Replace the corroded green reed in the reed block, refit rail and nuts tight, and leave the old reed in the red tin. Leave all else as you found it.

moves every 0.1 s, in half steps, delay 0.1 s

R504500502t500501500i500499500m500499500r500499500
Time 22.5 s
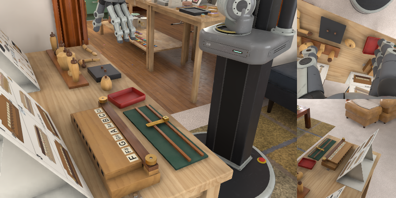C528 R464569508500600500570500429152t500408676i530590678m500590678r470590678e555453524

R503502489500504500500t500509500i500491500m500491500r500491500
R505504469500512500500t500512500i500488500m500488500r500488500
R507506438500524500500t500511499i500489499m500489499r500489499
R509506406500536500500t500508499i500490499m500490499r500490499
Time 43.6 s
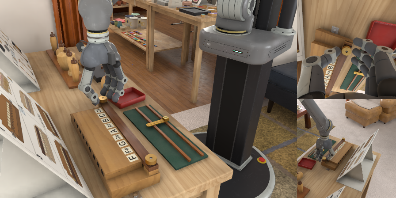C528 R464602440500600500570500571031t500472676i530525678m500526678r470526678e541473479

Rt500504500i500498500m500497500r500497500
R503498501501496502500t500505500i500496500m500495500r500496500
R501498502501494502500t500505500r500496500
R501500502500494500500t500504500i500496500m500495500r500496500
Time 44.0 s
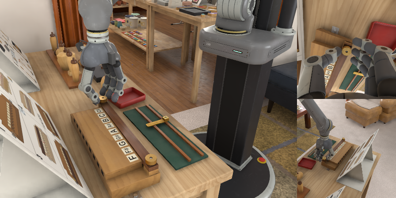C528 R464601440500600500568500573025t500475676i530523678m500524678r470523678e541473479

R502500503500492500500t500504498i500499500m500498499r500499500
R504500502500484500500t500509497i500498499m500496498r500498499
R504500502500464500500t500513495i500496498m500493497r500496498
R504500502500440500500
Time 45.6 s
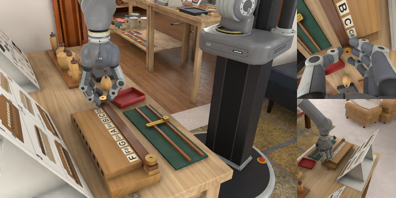C528 R464601440500600500401500484021t500479675i530515676m500523678r470514676e528473498

R498500504500392500500
R498502504500394500500
R498500504500394500500
R497500502500394500500
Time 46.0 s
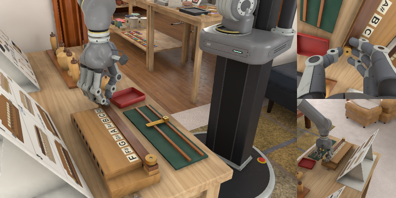C528 R464601440500600500444500417021t500479675i530515676m500524678r470514676e524474503

R498502501500396500500
R498502501498396501500e453544507
R500500500500396500500
R500500500500396500500
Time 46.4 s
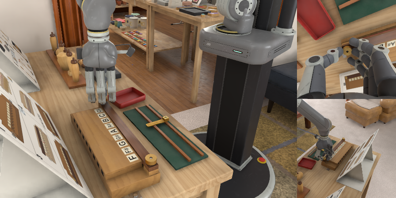C528 R464601441500600500521500402021t500480675i530515676m500524678r470514676e520476509

R502502499500396500500t500509497r500501500
R502502499500398500500
R503502501500400500500e455550503
R503502501500400500500
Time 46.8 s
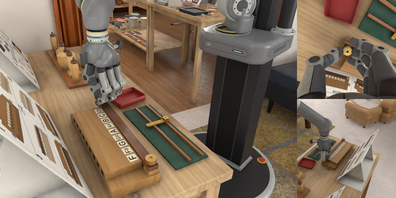C528 R463601440500600500584500446021t500480675i530515676m500524678r470515676e516479513

R504502500500400500500e445566517
R505502501500402500500e430586535
R505504501499404498500e428602539
R505502501499406498500e437600526
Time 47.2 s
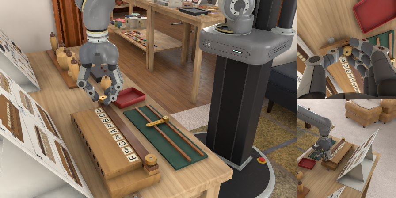C528 R463601440500600500598500520021t500479675i530515676m500524678r470515676e508487523

R504502502500438500500e459572501
R505502504500478500500t500508498r500500501
R505502504500496500500i500501501
hold
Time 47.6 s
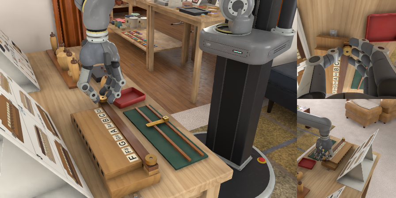C528 R463601440500600500584500555021t500479676i530515676m500523678r470515676e502498531

Rt500507498m500492498
R505502504500504500500t500503499m500497499
R505502504500510500500t500499500i500500499m500501500r500501500
R505502504500534500500t500498500i500501499m500502500r500502500
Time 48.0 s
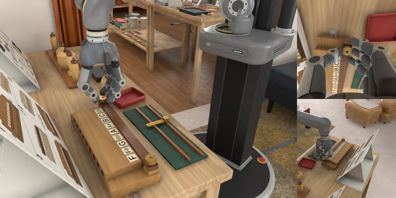C528 R463601440500600500584500554022t500478676i530516677m500524678r470515677e502497531

R504502502500564500500t500497500i500503500m500503500r500504500
R504502502500586500500t500496500i500505500m500504500r500505500e503494447
R504502502500598500500t500495500i500506501m500503500r500507501e524464423
R505498501500602500500t500496500i500506501m500499500r500506501e538450405
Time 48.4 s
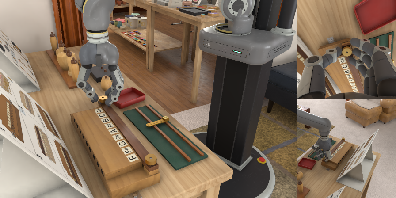C528 R464602441500600500600500504030t500474676i530519676m500527679r470519677e504494529

R503496501500604500500t500498500i500505502r500505501e540458404
R501496502498604501500
R501498502498604501500i500502501
R503500505500604500500r500501500
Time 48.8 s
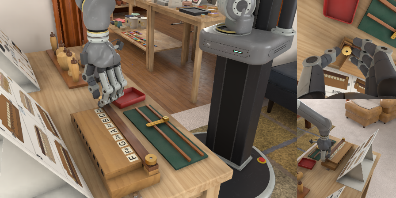C528 R464601440500600500572500431031t500472676i530525678m500526679r470525678e515480515

R504500502500602500500i500501500r500501500
R504500500500602500500
R504500502500602500500
R504500502498602501500
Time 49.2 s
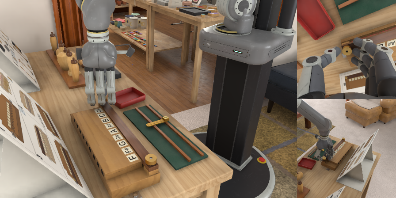C528 R464601440500600500510500401031t500472676i530526678m500526679r470526678e519477510

R505500501498604501500
R503500501500604500500
R503500501499602498500
R503500501499602498500
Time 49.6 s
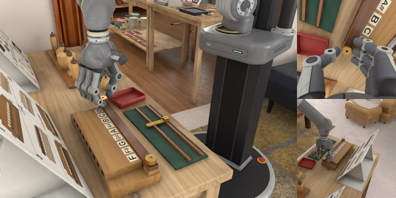C528 R464601440500600500428500430031t500472676i530526678m500526679r470526678e524474504

R504500502500604500500e491524459
R503500501501606502500
R503502501500608500500
R503500501498608501500
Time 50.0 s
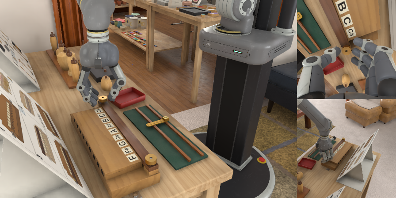C528 R464601440500600500400500494031t500472676i530526678m500526679r470526678e527473499

R503500501500608500500
R503500501500608500500
R503502501500608500500e492528456
R504500502500608500500
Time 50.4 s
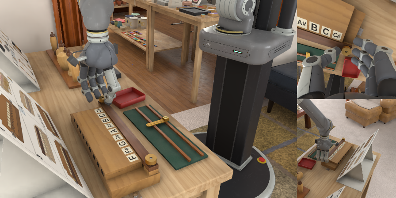C528 R464601440500600500437500578031t500472676i530526678m500526679r470526678e532472492

R502500503500608500500
R503500501500606500500
R503502501501606502500
R501500502501608502500
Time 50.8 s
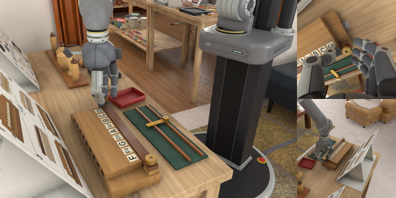C528 R464601440500600500515500599031t500472676i530526678m500526679r470526678e536472487

R501500502500604500500e494534455
R501500502500566500500
R502502503500524500500
hold
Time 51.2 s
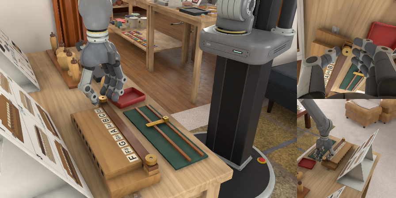C528 R463601440500600500570500572031t500472676i530526678m500526679r470526678e539473481

hold
R503500501500496500500t500504500i500496500m500496500r500497500
Rt500506500i500495500m500494500r500496500
R503500501500496500500i500495500r500496501
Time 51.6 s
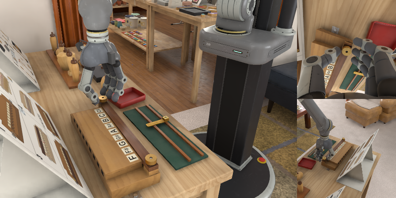C528 R464601440500600500569500572028t500473676i530524678m500524679r470525678e539473481

R503502501500494500500t500501499i500499499m500498499r500499500
R503502501501490502500t500505498i500498499m500496498r500499499
R503500501501484502500t500510496i500496498m500493497r500497498
R503500501500464500500t500513495i500494498m500491497r500495498
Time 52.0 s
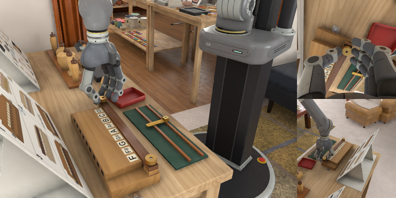C528 R464602440500600500564500577023t500476676i530521677m500523678r470522678e539473481

R504500502500440500500
R505500504500416500500t500511496m500490497r500497499
R505500504500400500500m500489497r500498500
R505500504500394500500i500499500
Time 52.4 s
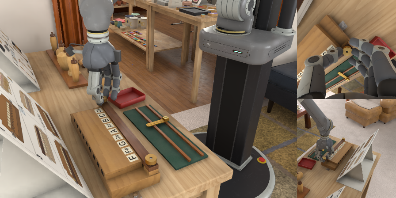C528 R464602440500600500517500599021t500479675i530516676m500523678r470517676e537473484

R503500505500392500500e453526514
R503500505499390498500
R503500505499392498500r500499500
R502500503500392500500
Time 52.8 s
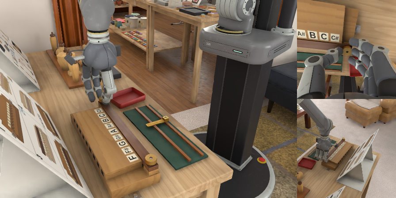C528 R464602440500600500438500579021t500479675i530515676m500524678r470516676e532472491

R500500504498392501500
R500500504498392501500
R500500504500392500500
R499500503500392500500
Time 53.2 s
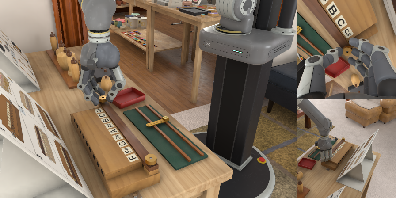C528 R464602440499600500400499507021t500479675i530515676m500524678r470516676e529472497

R499500503500392500500e451540511
R499500503500392500500
R499500503500394500500
R500500500500396500500
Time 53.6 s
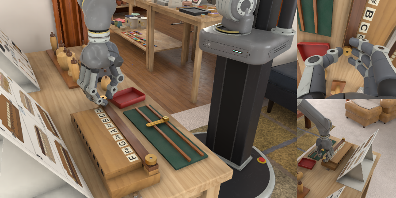C528 R464602440500600500428500430021t500479675i530515676m500523678r470516676e524474503

R500500500500398500500
R500500500500398500500
R500500500500396500500
R502500499500396500500e455546503
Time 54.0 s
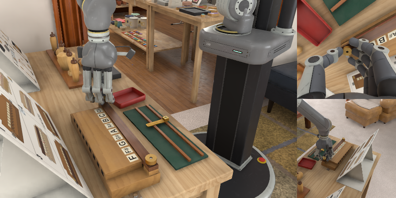C528 R464601441500600500500500400021t500479675i530515676m500523678r470516676e521476508

R502500499500396500500
R502500499500398500500
R503500498500400500500t500510497i500499500m500487496
R504502500500400500500e456552501
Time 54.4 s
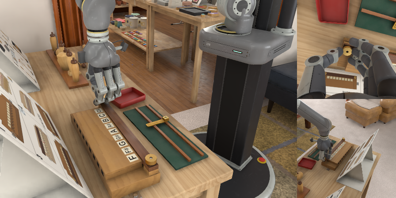C528 R464601441500600500564500423021t500479675i530515676m500524679r470516676e516479514

R504500500500400500500
R504502500500400500500e450562509
R504502500500402500500e434584526
R505502501500404500500e429600533
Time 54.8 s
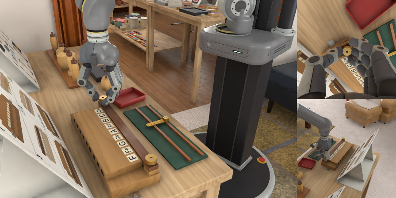C528 R464601440500600500600500500021t500478675i530514676m500523678r470516676e511484520

R505502501500406500500e437598524
R505502501500434500500e458574500
R505502501500474500500
hold
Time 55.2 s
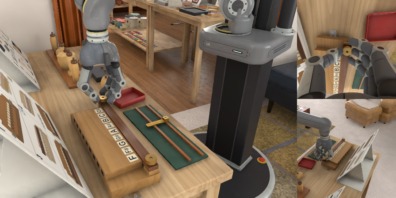C528 R464601440500600500584500554021t500479675i530514676m500523678r470516676e501498531

hold
R504502502500504500500t500509497m500489497
R504502502500512500500t500504499m500495499
R504502502500540500500t500499500m500501500
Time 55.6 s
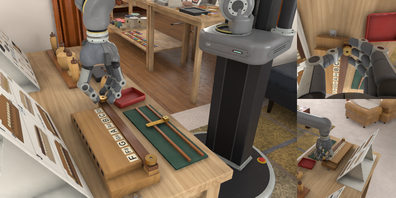C528 R464601440500600500585500553021t500479675i530514676m500523678r470516676e501498531

R504502502500568500500t500498500i500502500m500502500r500502500
R505502504500588500500t500497500i500504500m500503500r500504500e506488448
R505500504500600500500t500496500i500505500m500504500r500505500e526458423
R505498501498606501500m500502500e540446404
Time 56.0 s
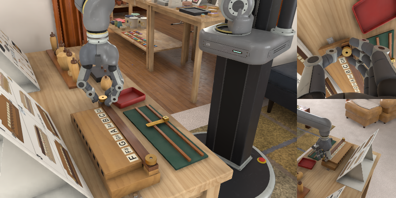C528 R464602440500600501600500500027t500475676i530516676m500526679r470518676e503495529

R503496498498606501500e545454396
R500496500498606501500i500503501r500502501e531478411
R498496501498604501500
R492496495499604503500m500496499
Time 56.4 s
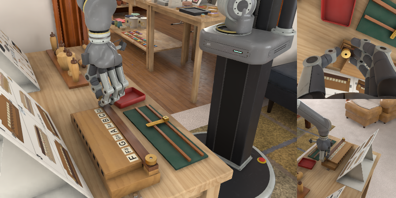C528 R466602442501600501568500427034t500473676i530520676m500530679r470521677e516479514

R484496489498604504500r500501500
R474496488497606507500i500501500m500495499
R463496492498610508500
R500506500500608500500t500499500i500503501m500501500r500502501
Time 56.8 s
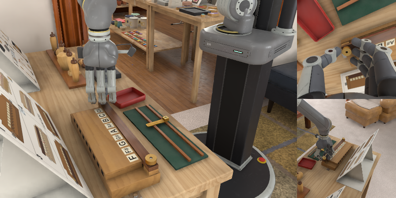C528 R464601440500600500496500400029t500473676i530521677m500525678r470522677e521475508

R507498500500606500500i500503501r500503501
R507500500498604501500i500503501e491522461
R502502503500604500500i500503501
R504500502500608500500r500501500
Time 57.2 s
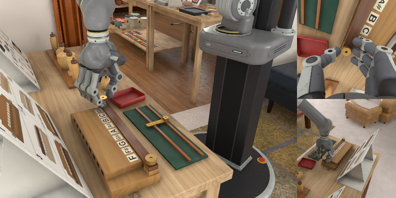C528 R464602440500600500425500434030t500472676i530524678m500526678r470525678e525474503

R504500500500608500500r500501500
R504502500500608500500
R501502502500608500500
R503500501500608500500
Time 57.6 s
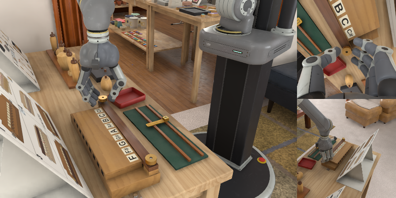C528 R464601440500600500400500502031t500472676i530526678m500526678r470526678e529473496

R503500501501608502500e495526456
R503500501501608502500
R502500503500608500500
R503500501498608501500
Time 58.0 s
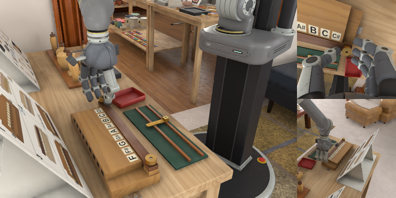C528 R464601440500600500443500582031t500472676i530526678m500526678r470526678e533472491

R503502501498608501500
R504500502500608500500
R501500502502608499500
R500502500506608499500
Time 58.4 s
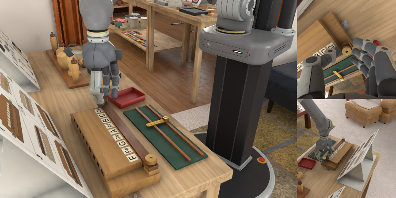C528 R464601440500600500513500599031t500472676i530526678m500526678r470526678e538473484

R500504500509592495500e483550445
R502502499505548497500
hold
hold
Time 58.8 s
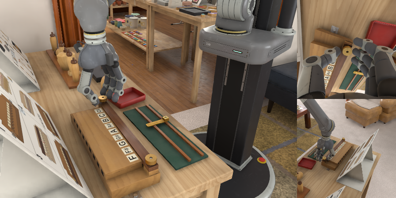C528 R464602440503600503570496572031t500472676i530526678m500526678r470526678e539475477

hold
R502502503t500505500i500495500m500495500r500496500
R503500505500496500500
Rt500505500i500495500m500495500r500496500
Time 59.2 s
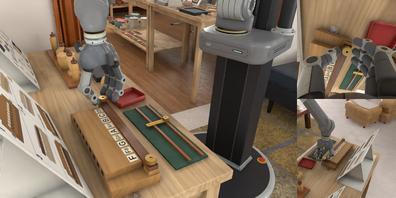C528 R464602440503600503569496572027t500474676i530524678m500524678r470524678e539475477

R501500502500494500500t500501500i500499500m500499500r500501500
R503500501500490500500t500505498i500498499m500497498r500499499
R504500502500484500500t500510496i500496498m500494497r500496498
R504500502501464502500t500512495i500495498m500493497r500494498
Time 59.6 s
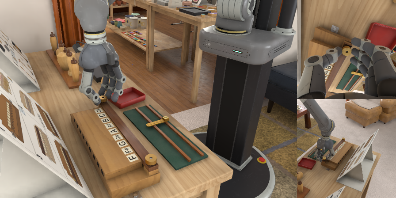C528 R464602440503600503564495577023t500477676i530520678m500523678r470522677e539475478

R504500502501440502500t500511496m500493498
R504500502500414500500t500511496i500497499m500492498r500497500
R505500504500396500500m500491498
R505498504500386500500
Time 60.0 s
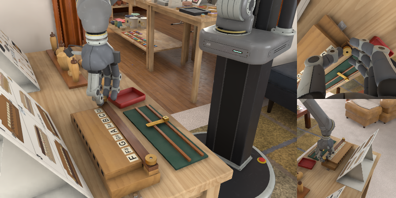C528 R464602439501600505516495599021t500479675i530516676m500523678r470517676e538475480

R505500504500386500500i500499500r500499500e459520518
R503500505500386500500i500499500m500489497
R503498505499386498500t500510497r500499500
R503500505500388500500i500499500
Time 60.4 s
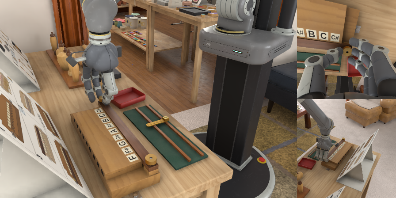C528 R464602440497600504434495575021t500479675i530515676m500523678r470516676e535472488

R501500506498392501500
R501500506500394500500i500499500r500499500
R500500504500394500500t500511496m500488497
R500500504499396498500
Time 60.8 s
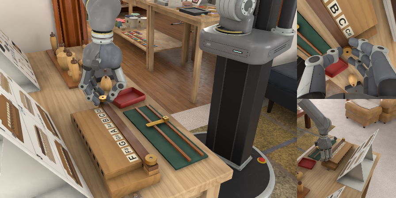C528 R465602440495600501400495501021t500479675i530514676m500523678r470515676e532471495

R500500504499398498500
R500500504500398500500t500510497e449536519
R499500503500398500500t500509497m500489497
R499500503500402500500t500508498i500501501r500501501
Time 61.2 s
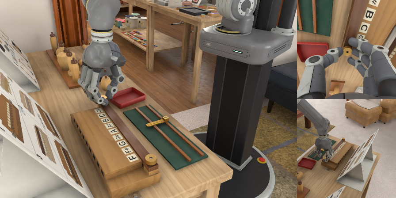C528 R464602441496600497430495429021t500479675i530514676m500523679r470515676e527472503

R501502502500402500500t500507498m500491498
R501502502500402500500t500506498i500502501m500492498r500502501
R501500502499402498500t500504499i500502501m500493498r500502500
R501502502500402500500t500502499i500503501m500493498r500503500
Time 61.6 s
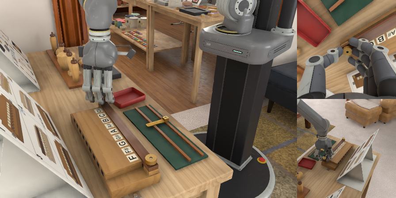C528 R464601441499600496498496400021t500479676i530515677m500524679r470516677e522474509

R501502502500402500500t500501499m500494498
R503502501500400500500t500501500r500502501e446558504
R502502499500400500500t500504499m500492498r500500501
R501500502500402500500t500509497i500498499m500491497r500498499
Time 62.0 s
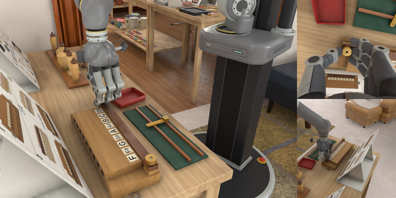C528 R464602440503600497568496427022t500477676i530517677m500523678r470519677e516479515

R503502501500402500500t500511496i500496499m500490497r500496499e455556492
R503502501500398500500t500510497i500497499e441576510
R504502500500394500500t500508497e428598524
R504502500500398500500t500507498i500501500m500491498r500501500e432604522
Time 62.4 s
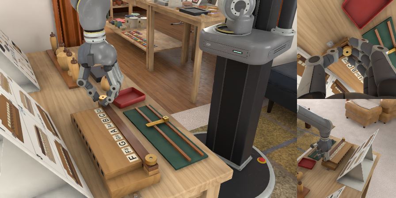C528 R463602440504600500600496496021t500479675i530514677m500523678r470516677e509486521

R503502501500402500500t500506498m500492498e448588503
R504502502500430500500t500504499i500502501m500493498
R505502501500470500500r500502501
Rm500492498
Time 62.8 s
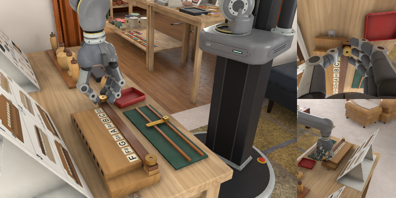C528 R463602440504600502584496554021t500478676i530516677m500523679r470517677e501499529

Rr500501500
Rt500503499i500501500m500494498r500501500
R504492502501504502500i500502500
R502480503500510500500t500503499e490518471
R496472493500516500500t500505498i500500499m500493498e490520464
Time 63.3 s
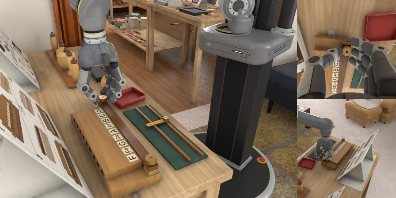C528 R464601440504600503584496554022t500477676i530517677m500523679r470518677e501498528

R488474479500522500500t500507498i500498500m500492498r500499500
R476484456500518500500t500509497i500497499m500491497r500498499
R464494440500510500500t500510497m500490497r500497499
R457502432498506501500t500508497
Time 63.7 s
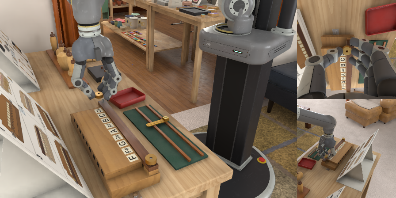C528 R460596435504600502591495542021t500478676i530516677m500523679r470518677e501498524

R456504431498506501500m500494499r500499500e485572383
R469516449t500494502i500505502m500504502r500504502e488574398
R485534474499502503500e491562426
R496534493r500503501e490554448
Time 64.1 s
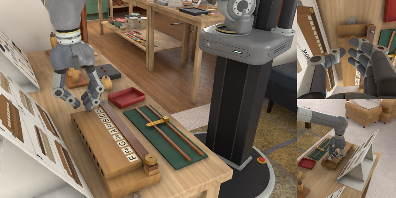C528 R451597420505600502592494538007t500485674i530516677m500515677r470516677e499507507

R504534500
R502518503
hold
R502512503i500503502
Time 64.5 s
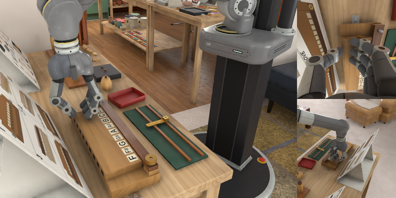C528 R450602419504600502592495538016t500479676i530517677m500519678r470519678e498510505

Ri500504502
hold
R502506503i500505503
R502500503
